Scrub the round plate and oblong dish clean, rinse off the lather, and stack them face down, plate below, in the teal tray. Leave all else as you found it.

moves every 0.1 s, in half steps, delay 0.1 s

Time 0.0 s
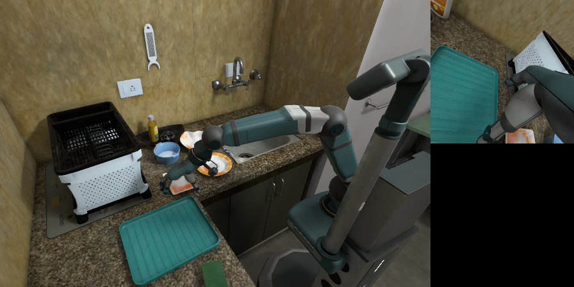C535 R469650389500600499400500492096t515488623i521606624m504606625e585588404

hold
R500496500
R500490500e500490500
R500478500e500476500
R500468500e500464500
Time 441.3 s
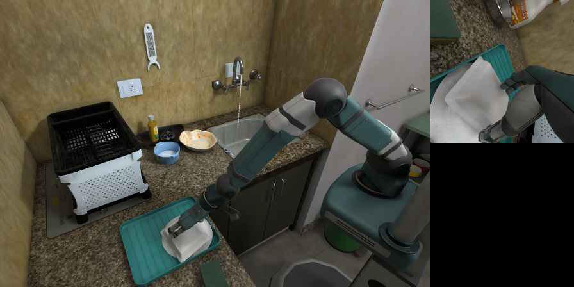C535 R474675372475590534419500441085t515496624i521596625m504597625e565559381

hold
hold
hold
hold
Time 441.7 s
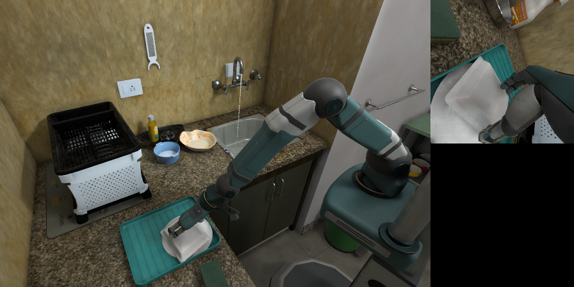C535 R474675372475590534419500441085t515496624i521596625m504597625e565559381

hold
hold
hold
hold
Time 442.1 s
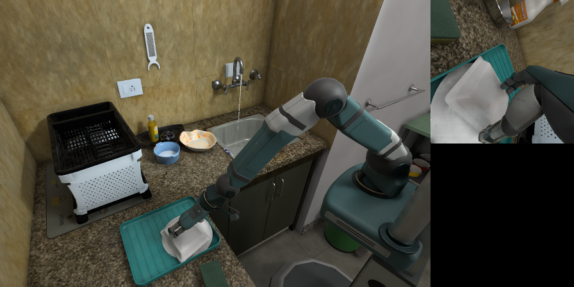C535 R474675372475590534419500441085t515496624i521596625m504597625e565559381

hold
hold
hold
hold
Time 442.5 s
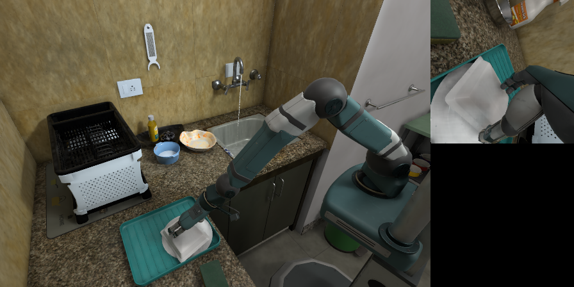C535 R474675372475590534419500441085t515496624i521596625m504597625e565559381

hold
hold
hold
hold
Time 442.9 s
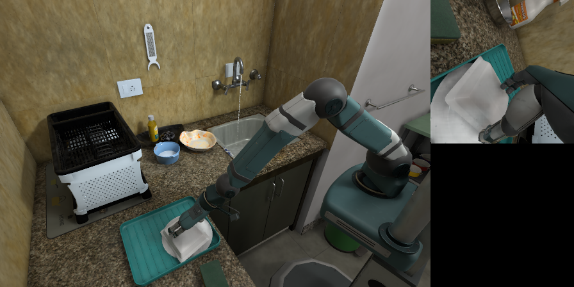C535 R474675372475590534419500441085t515496624i521596625m504597625e565559381

hold
hold
hold
R492494493502498486500t500498500i500503500m500503500
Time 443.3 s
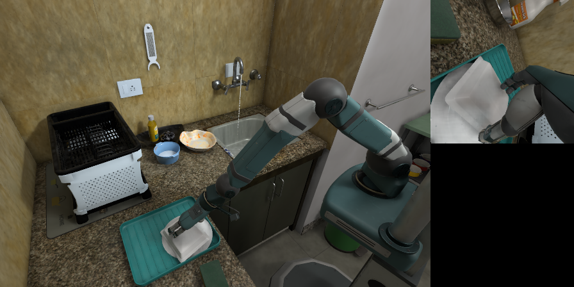C535 R474675372475590534419500441085t515496624i521596625m504597625e565559381

R483486485505498471500t500496500i500505500m500505500
R479482483504496463500t500495500i500505500m500505500
R479484483506496465500t500496500i500503500m500504500
R479484483506496465500t500497500i500503500m500504500
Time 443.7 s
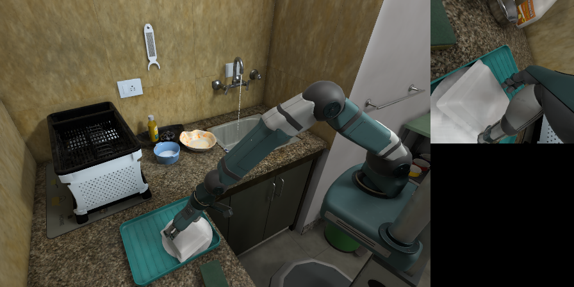C535 R472673370490593536422515440093t515493624i521601625m504601625e563561380

R482486484506498465500t500497499i500504499m500505500
R485496484505498468500
R489508489503498475500
R495522494502498486500
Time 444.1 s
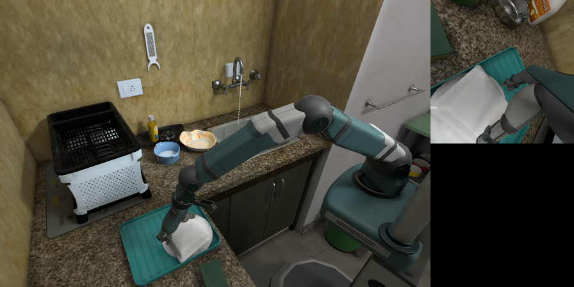C535 R469671367512591540429536439096t515489623i521605624m504606625e557570378

R499526498t500499500
R505522503500500500500
R510512510
R514504512500502500500
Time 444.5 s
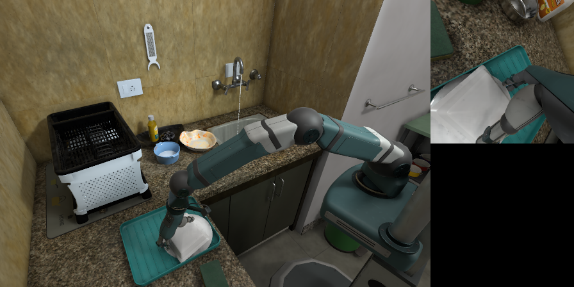C535 R468676366517590541432541439096t515487623i521606624m504607625e554576377

R513498510
R513496510
R510494510500502500500i500499500
R509492511
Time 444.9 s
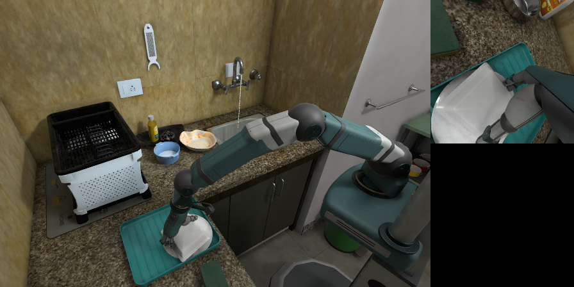C535 R471676368518590541432541439096t515488623i521607624m504607625e556574378

R509492511
R510490510
R510488510500502500500i500498501
R506492508
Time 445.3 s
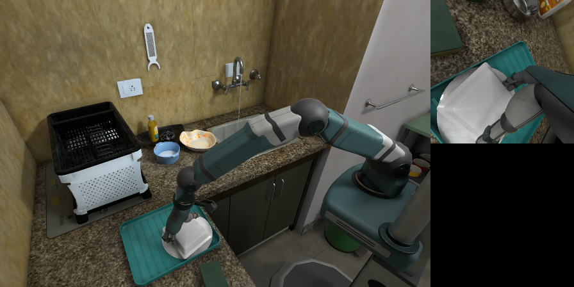C535 R473674370518590541431541440096t515488623i521607624m504607625e557571379

hold
R497494500
R496484495
R505460496i500501500
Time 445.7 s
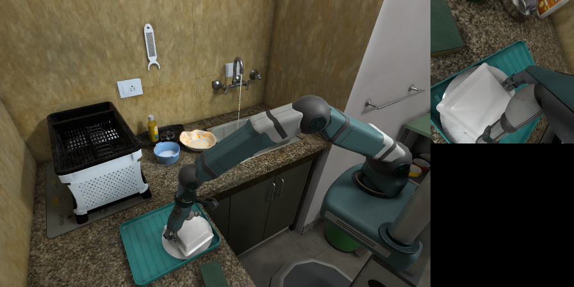C535 R473673371518590540431541441096t515488623i521605624m504607625e558569379

R514438499500498500500
R521426501
R522428503
R515454503
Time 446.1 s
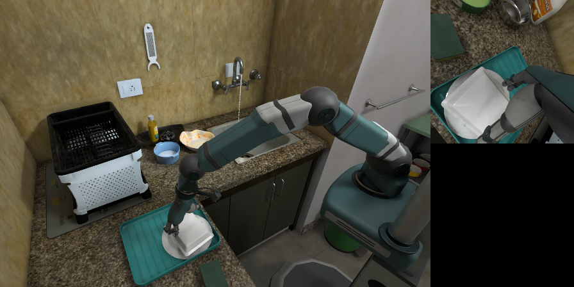C535 R476661370517590541431541440096t515488623i521605625m504607625e562562379

hold
hold
hold
R500498500
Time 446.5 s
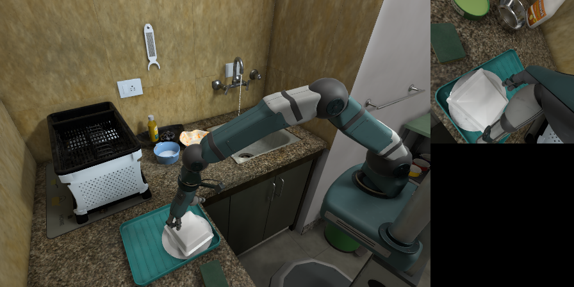C535 R477656371518590541431541440096t515488623i521605625m504607625e565559380

hold
R501498507498502501500
R505490545496514508500
R507480586495524517500
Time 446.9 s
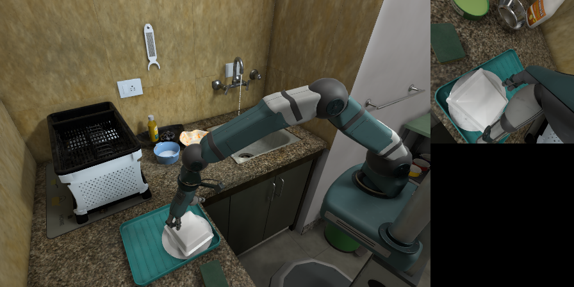C535 R477655371518590541431541440096t515488623i521605625m504607625e565558380

R510474609495530519500
R511474611496530521500
R510476609496530521500
R514476611496530521500
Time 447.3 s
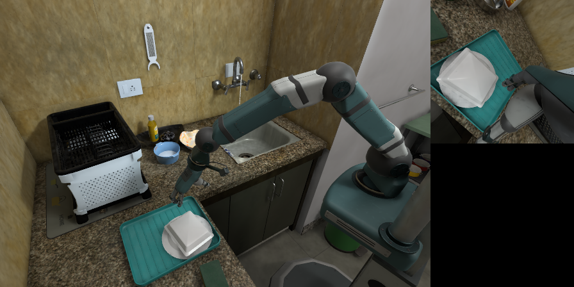C535 R479651391513593534416528455096t515488623i521605625m504607625e572550389

R517474612496530521500
R521474611496530521500
R525476610497530522500
R530476609499530521500
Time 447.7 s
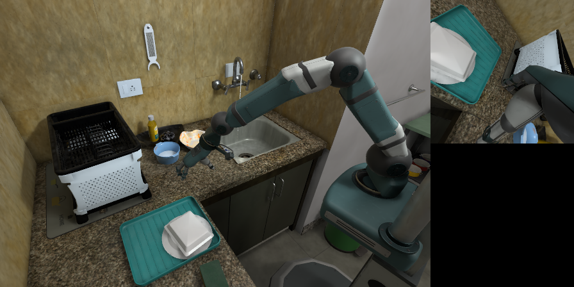C535 R482646413505595530404513475096t515488623i521605625m504607625e580544397

R533474609499530521500
R536476607499530521500
R540478606500528523500
R543478606502528522500
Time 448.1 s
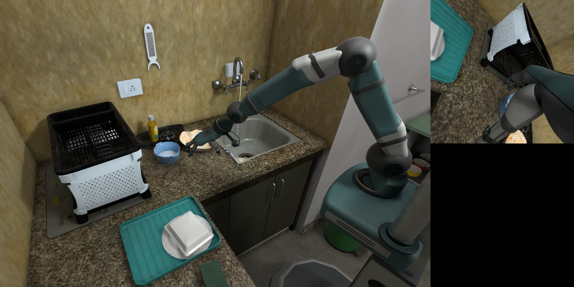C535 R488641435496596528400497497096t515488623i521605625m504607625e588540403

R541480607503530523500
R539486607501530524500
R535492610503530526500
R533498609504528525500
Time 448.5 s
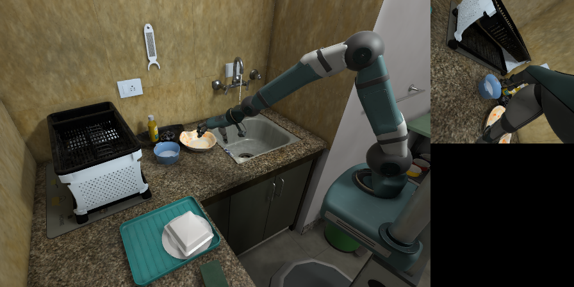C535 R496637457486594530404480518096t515488623i521605625m504607625e594537408

R528504610505526526500
R525510610507526528500
R524512611507526528500
R525514610507524528500
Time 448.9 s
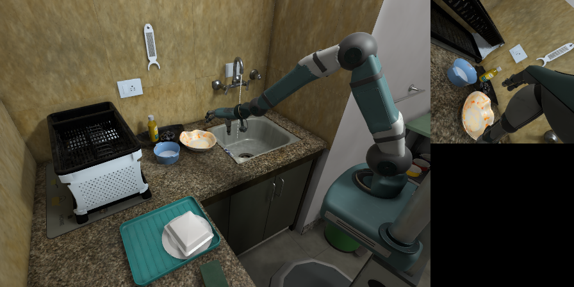C535 R501637479475589537415461535096t515488623i521605625m504607625e593540416

R530514609508524527500
R535514605509522528500
R539516604509522528500
R541516603510520525500
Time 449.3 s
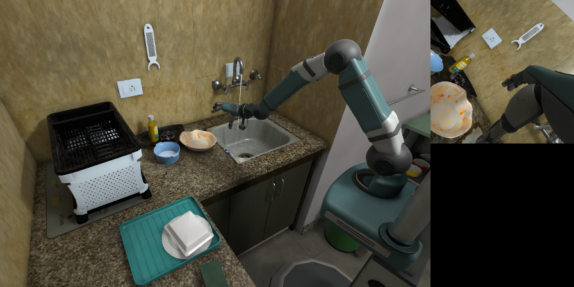C535 R507639502464581547432443546096t515488623i521605625m504607625e591547427

R545514602510520525500
R546514601511520527500
R545514602511518524500
R539512601512516521500
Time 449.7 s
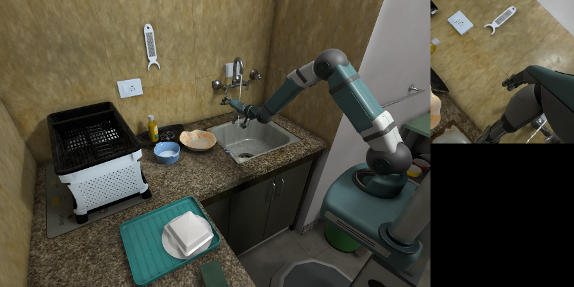C535 R515642524457570557451429551096t515488623i521605625m504607625e590556439

R522508599508512517500
R504506596506510511500
R489502593504506505500
R483498585501504502500
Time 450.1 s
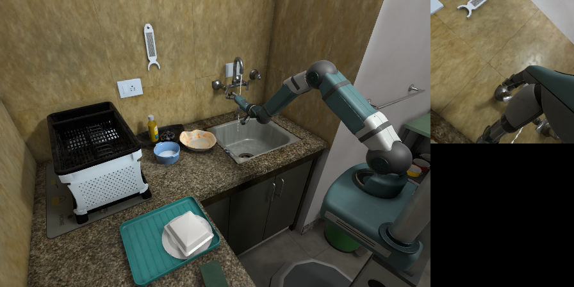C535 R520643545455561565465421550096t515488623i521605625m504607625e590569449

R487496551
R494498518
R498498501502500499500
hold
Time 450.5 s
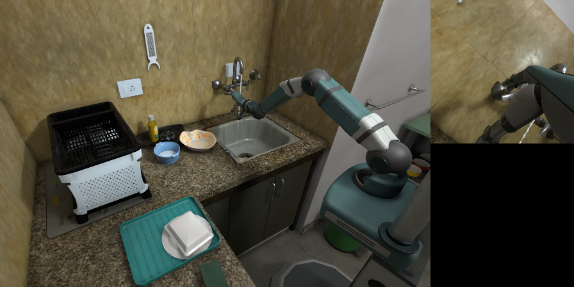C535 R517643557456560567467420551096t515488623i521605625m504607625e589576454

hold
hold
R493500511
R486500524
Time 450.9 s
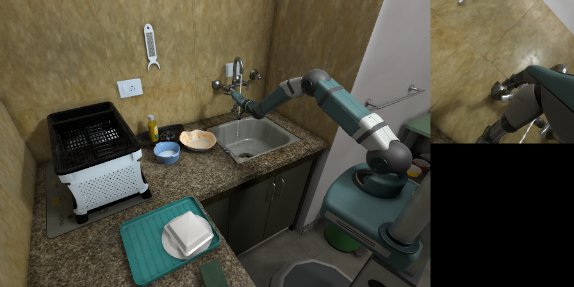C535 R517643557456560567467420550096t515488623i521605625m504607625e589576454

R484500531
R484502531
R487504523
R492512516
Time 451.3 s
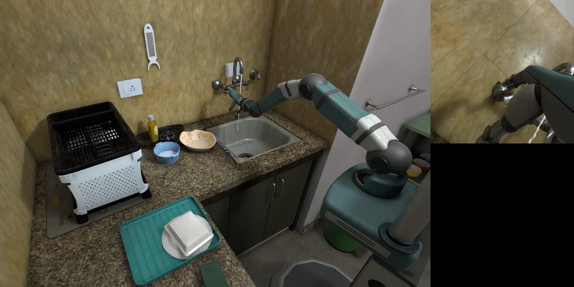C535 R514643562457560567467420550096t515488623i521605625m504607625e588581456

R499516511
R503518508
R509518505500502500500
R513516507
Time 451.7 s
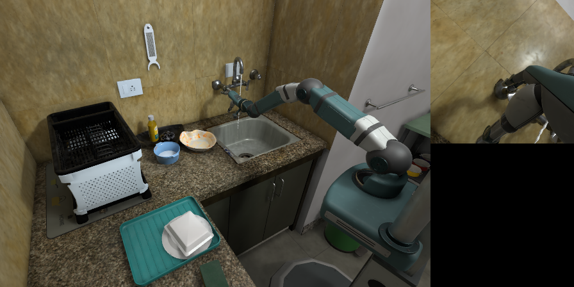C535 R513646565457560567467420551096t515488623i521605625m504607625e587586457

R515514509500502500500m500499500
R519514511m499497500
R515510509498502501500
Rm497497501
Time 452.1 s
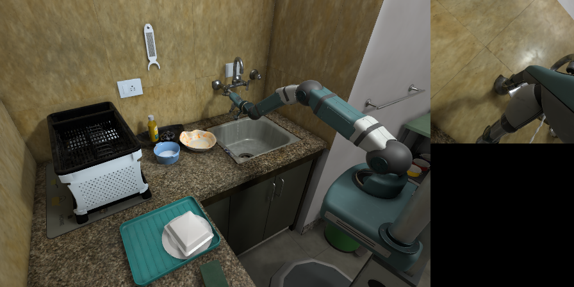C535 R515649566458560568467420550096t515488623i521605625m506608625e588588458

Rm497497501
Rm497496501
Rm497496501
R502500496
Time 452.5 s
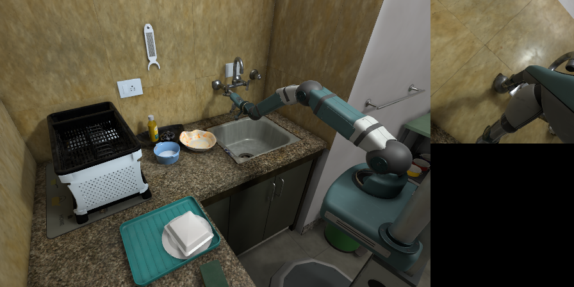C535 R516649567458560568468420551096t515488623i521605625m505608625e588588458

R498500484498498501500m497496501
R498498466
R505490445500496500500m499499500
R511482430500496500500m501502499
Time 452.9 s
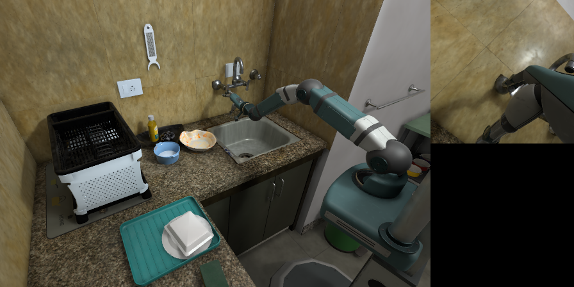C535 R515650563457560567467420551096t515488623i521605625m503604626e588585457

R518478422500496500500
R519478421500496500500
R521478420500496500500m501501500
R521478420500496500500
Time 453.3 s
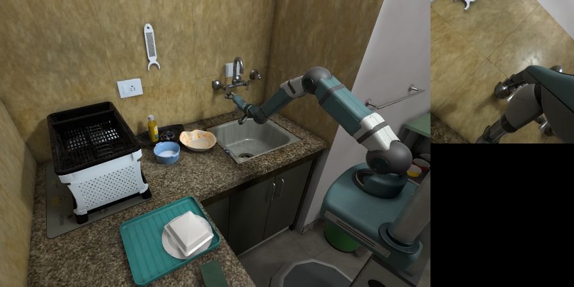C535 R519645548455560566466420550096t515488623i521605625m503606625e589572451

R521476420500496500500
R519476421500496500500
R518478420499494498500
R520478418499494498500
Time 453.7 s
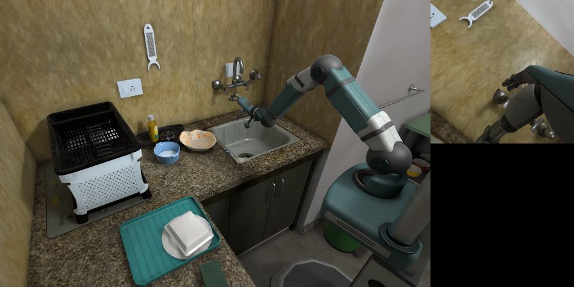C535 R523641531453560565465420548096t515488623i521605625m504606625e591560444

R521478420500494500500
R516482434
R508492465
R500498490
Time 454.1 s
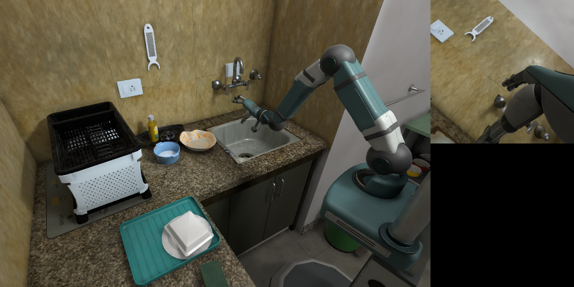C535 R527636515451560563463420547096t515488623i521605625m504606625e594551436

hold
R498498501500500500500
R500498500
hold
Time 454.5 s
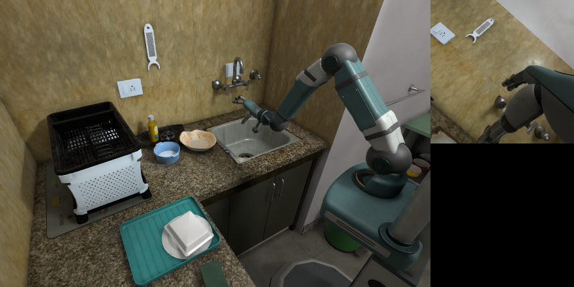C535 R527636514450560563462420547096t515488623i521605625m504606625e594550435

hold
hold
hold
hold
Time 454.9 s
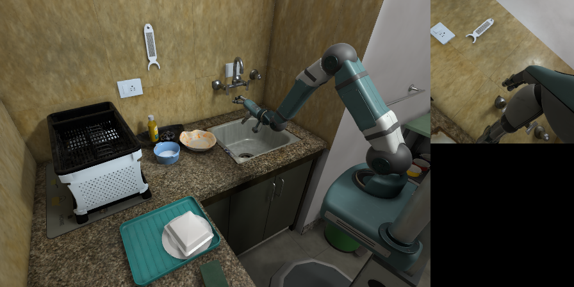C535 R527636514450560563462420547096t515488623i521605625m504606625e594550435

hold
hold
hold
hold
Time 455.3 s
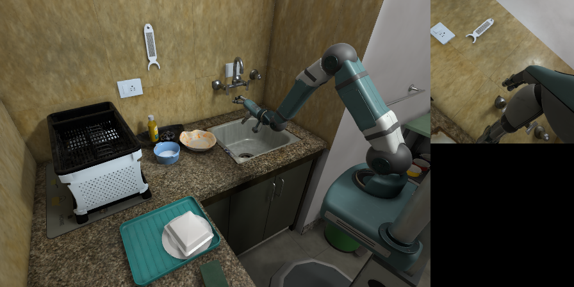C535 R527636514450560563462420547096t515488623i521605625m504606625e594550435

hold
hold
hold
hold
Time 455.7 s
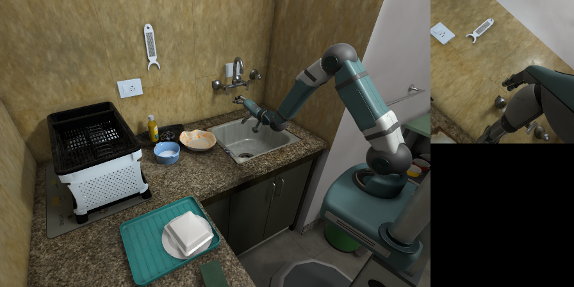C535 R527636514450560563462420547096t515488623i521605625m504606625e594550435

hold
hold
hold
hold
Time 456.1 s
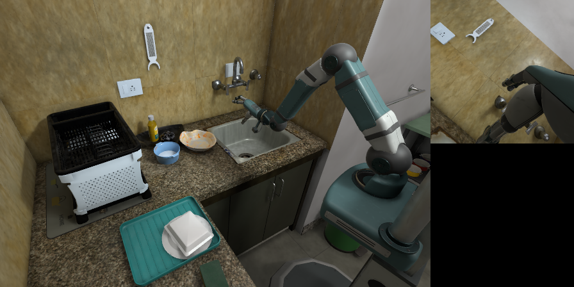C535 R527636514450560563462420547096t515488623i521605625m504606625e594550435

hold
hold
hold
hold
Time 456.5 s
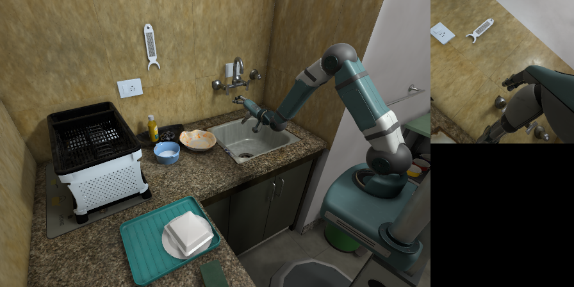C535 R527636514450560563462420547096t515488623i521605625m504606625e594550435

done
